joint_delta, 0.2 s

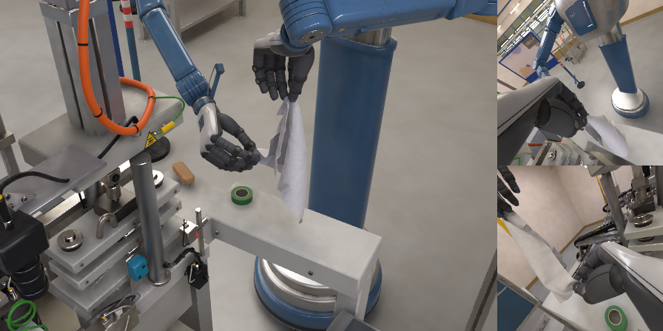R joints 63 32 -98 91 93 0 47, 708 134 175, -23 87 -43, 97 26 -1, 0, tips 22 61 174, 30 78 178, 6 71 177, -18 71 173, -39 74 155. L joints 96 42 -93 74 132 -97 -96, 735 260 426, -3 -2 -100, 65 76 -3, 0, tips 22 -63 174, 29 -80 178, 6 -75 177, -18 -72 173, -40 -75 155. Torso joints 881. Camera 1650 828 1087, -62 -47 -63, -60 80 -1

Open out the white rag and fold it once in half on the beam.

R405513651525288387614500t503528487i498483493m500494497r500500500l501499500 L487510518509492515525500t502474488i499519493m501508496r500499500l500500500
